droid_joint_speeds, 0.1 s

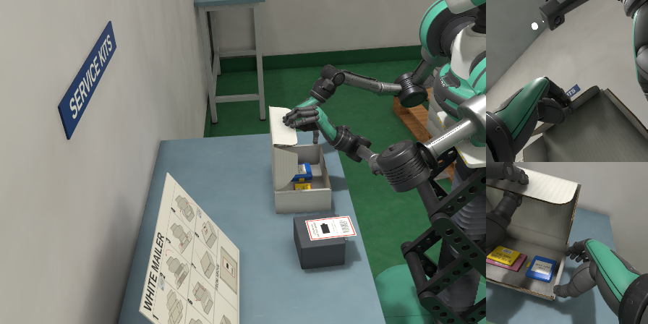R joints 11 27 -13 119 31 -75 39, 476 -139 937, 1 43 -90, 100 -7 -2, 70, tips 16 4 125, 21 89 126, 4 89 125, -12 90 122, -27 91 109. L joints 68 18 -109 96 -62 -97 106, 521 -37 1068, 100 0 -5, -5 9 -99, 0, tips 15 -40 124, 20 -52 125, 4 -51 125, -12 -49 121, -27 -47 108. Torso joints 318. Base. Camera 595 1316 1830, 4 -83 -55, -100 0 -7

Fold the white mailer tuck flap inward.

[0.00, 0.00, 0.00, 0.00, 0.00, 0.00, 0.00, 0.30, 0.000, 0.000, 0.000, 0.000, 0.000, 0.000, 0.000, 0.000, 0.000, 0.000, 0.000, 0.000, 0.000, 0.000, 0.000, 0.00, 0.00, 0.00, 0.00, 0.00, 0.00, 0.00, 1.00, 0.000, 0.000, 0.000, 0.000, 0.000, 0.000, 0.000, 0.000, 0.000, 0.000, 0.000, 0.000, 0.000, 0.000, 0.000, 0.000, 0.000, 0.000, 0.00]
